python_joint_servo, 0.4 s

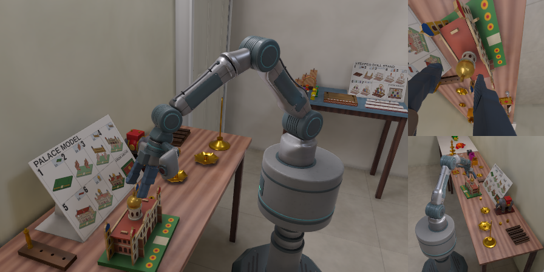R joints -43 37 84 6 35 -10, 546 501 202, 25 31 -92, -76 65 1, 66. Torso joints 151. Base. Camera 222 1246 778, 16 -89 -43, -98 -19 3
arm.servo_j([-0.752, 0.652, 1.475, 0.097, 0.606, -0.170])
arm.gripper.move(0.066)
torso.move(0.151)
base.move(0.000, 0.000, 0.000)

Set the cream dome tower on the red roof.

arm.servo_j([-0.751, 0.568, 1.443, 0.085, 0.726, -0.156])
